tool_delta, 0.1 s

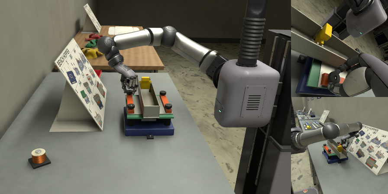R -50 409 1052, 1 100 -1, 91 -1 -43, 11, tips 12 23 104, 14 55 106, 5 38 53, -8 37 47. Base. Camera 522, 1 38 92, 100 -4 0

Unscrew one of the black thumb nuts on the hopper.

R501500500501501501489t501512497i501488496m500500500r500499500 B500500500
